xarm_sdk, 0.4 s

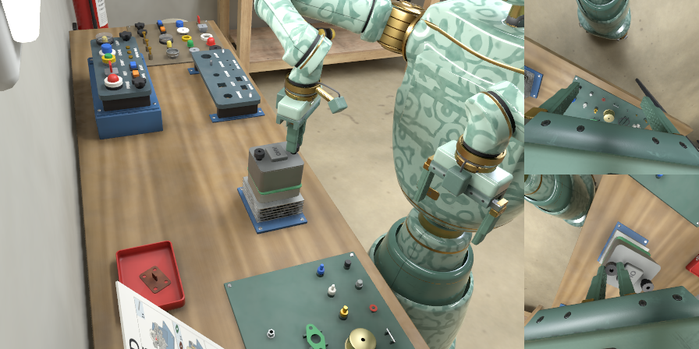R 415 -188 176, -1 0 -100, 91 42 -1, 20. L 340 137 198, 0 -1 -100, 0 100 -1, 110. Base. Camera 958 368 740, -49 -59 -65, -80 59 6
right.set_servo_cartesian([414.7, -188.4, 175.9, -179.6, 0.0, 115.1])
right.set_gripper_position(151)
left.set_servo_cartesian([339.5, 137.2, 198.1, -179.6, 0.1, -180.0])
left.set_gripper_position(850)
base.move(0.0, 0.0, 0.0)

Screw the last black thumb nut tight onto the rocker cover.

right.set_servo_cartesian([415.6, -187.2, 175.4, -180.3, 0.3, 61.7])
right.set_gripper_position(2)
left.set_servo_cartesian([339.6, 137.6, 198.1, -179.6, 0.1, -180.0])
base.move(0.1, 0.1, 0.0)
